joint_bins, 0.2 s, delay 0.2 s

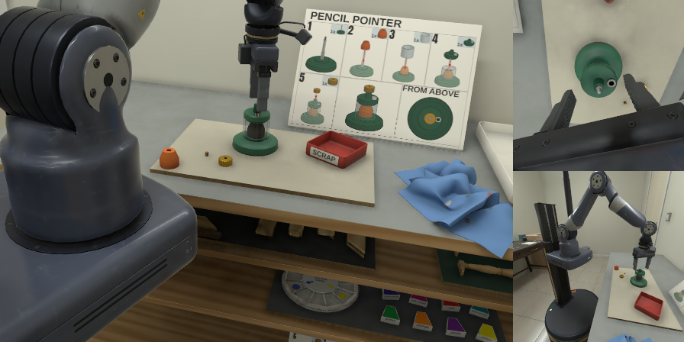R joints -10 51 74 0 56 -125, 574 92 121, -1 0 -100, -70 -71 1, 72. Torso joints 503. Base. Camera -215 -417 451, 74 47 -47, 56 -83 5

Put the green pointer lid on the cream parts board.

128 130 127 128 127 128 166 128 128 128 128
